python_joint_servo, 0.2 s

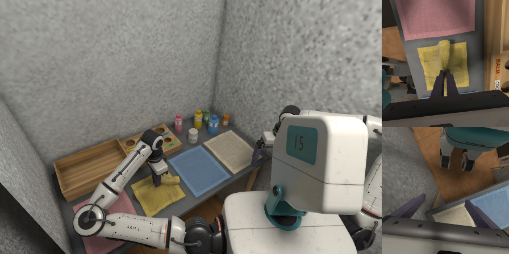R joints 157 19 -131 106 -31 75 -126, 360 -96 944, 0 0 -100, 0 100 0, 128. L joints 131 84 -106 121 106 -108 -19, 326 384 867, 0 0 -100, 85 53 0, 8. Torso joints 171. Base. Camera -220 301 1666, 75 -7 -66, -5 -100 4
right.servo_j([2.743, 0.330, -2.283, 1.847, -0.533, 1.302, -2.204])
right.gripper.move(0.128)
left.servo_j([2.284, 1.462, -1.857, 2.107, 1.857, -1.890, -0.331])
left.gripper.move(0.008)
torso.move(0.171)
base.move(0.000, 0.000, 0.000)

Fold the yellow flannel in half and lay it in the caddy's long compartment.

left.servo_j([2.297, 1.445, -1.835, 2.086, 1.882, -1.918, -0.326])
